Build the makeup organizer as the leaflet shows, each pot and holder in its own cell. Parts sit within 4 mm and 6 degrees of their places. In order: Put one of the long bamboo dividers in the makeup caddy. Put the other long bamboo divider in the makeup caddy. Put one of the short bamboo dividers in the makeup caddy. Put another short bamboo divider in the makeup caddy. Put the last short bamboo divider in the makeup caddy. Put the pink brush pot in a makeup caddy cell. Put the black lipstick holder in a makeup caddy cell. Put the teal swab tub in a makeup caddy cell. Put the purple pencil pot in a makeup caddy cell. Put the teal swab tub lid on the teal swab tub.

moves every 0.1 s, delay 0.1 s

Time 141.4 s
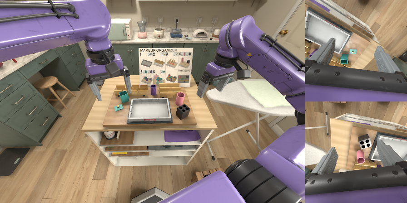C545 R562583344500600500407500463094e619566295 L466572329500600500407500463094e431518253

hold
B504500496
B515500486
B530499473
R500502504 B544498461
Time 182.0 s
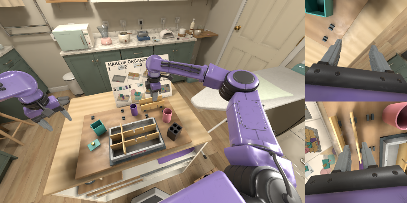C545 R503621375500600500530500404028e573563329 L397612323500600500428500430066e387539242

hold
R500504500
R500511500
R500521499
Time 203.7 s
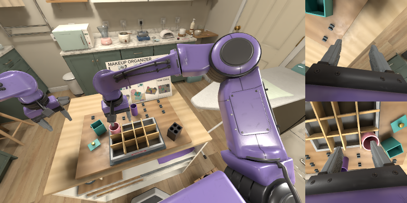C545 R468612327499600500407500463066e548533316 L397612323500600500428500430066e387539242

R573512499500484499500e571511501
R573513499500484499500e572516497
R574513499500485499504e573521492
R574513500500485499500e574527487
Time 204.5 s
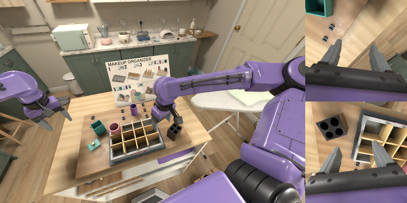C545 R512618327499600501423500436073e596546312 L397612323500600500428500430066e387539242

R536507499500492499503e533531482
R521504499e518519489
hold
hold
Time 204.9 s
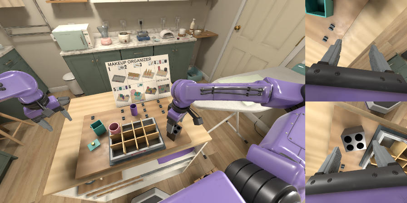C545 R528621327499600500432499427076e609558305 L397612323500600500428500430066e387539242

hold
R501501500500500499500
hold
hold
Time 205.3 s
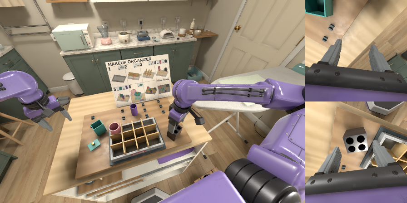C545 R529621327500600500432500427076e610558305 L397612323500600500428500430066e387539242

R500500500
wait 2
R500504500
R500510500
R500517500
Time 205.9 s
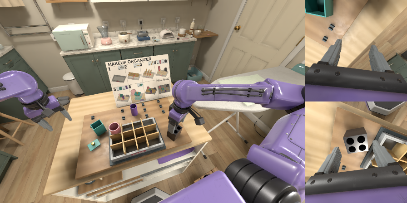C545 R529622327500600500432500427076e610558305 L397612323500600500428500430066e387539242

R499521500
R499520499
R500516499500501500500
R500509499
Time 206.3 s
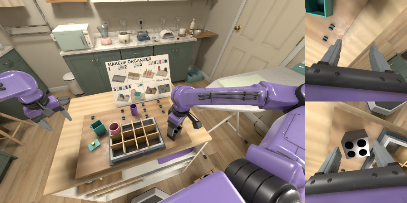C545 R529628327500600500432500427076e609559306 L397612323500600500428500430066e387539242

hold
R500501500
hold
hold
R500500500500500500460
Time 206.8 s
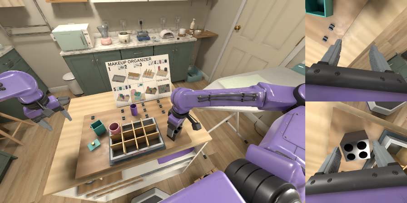C545 R529630327500600500431500427076e609560306 L397612323500600500428500430066e387539242

R500500500500500500460
R500500500500500500460
R500500500500500500490
R500495500500500500490
R500487500500500500490
R497473501
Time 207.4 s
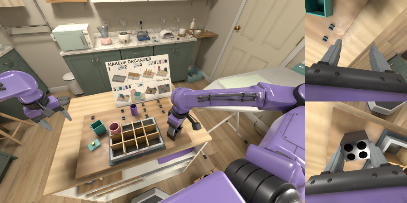C545 R529630327500600500431500427058e609560306 L397612323500600500428500430066e387539242

R493459503e495484498
R481452507500505500500
R465455513500514500500
R450465519500524500500
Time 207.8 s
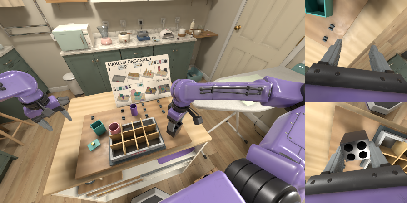C545 R527619328500600500431500428058e607555306 L397611323500600500428500430066e387539242

R439477523500531500500
R435489525500533501500e432463520
R437497524500530501500e434475519
R448504520501523501500e446487516
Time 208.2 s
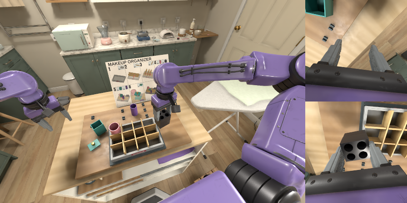C545 R510609334501600499412501452058e589539311 L397612323500600500428500430066e387539242

R464510514501514501500
R480511508
hold
R498504501
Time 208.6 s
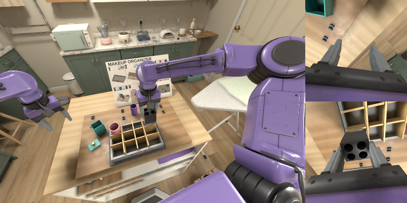C545 R496611340501600500405501470058e574535316 L397612323500600500428500430066e388539242

hold
R500501500
hold
hold
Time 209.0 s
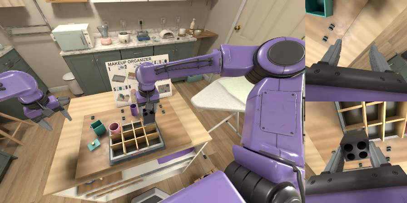C545 R495613340500600500404500471058e573536316 L397612323500600500428500430066e387539242

R500502500
R500504500
R500508500
R499511499
R499512498
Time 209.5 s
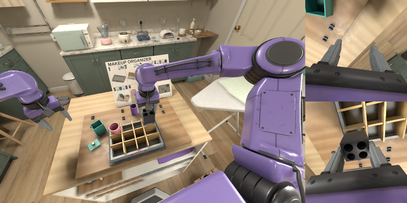C545 R495614340500600500404500471058e572536317 L397612323500600500428500430066e387539242

R498513497
R499513497
R499513498
R500515499
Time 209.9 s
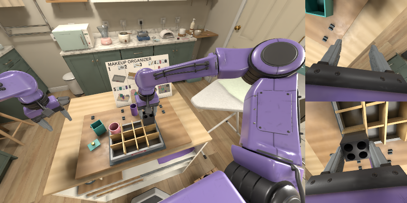C545 R495617339500600500404500471058e571537318 L397612323500600500428500430066e387539242

R500517500
R500520500e499510507
R501521501
R501519501
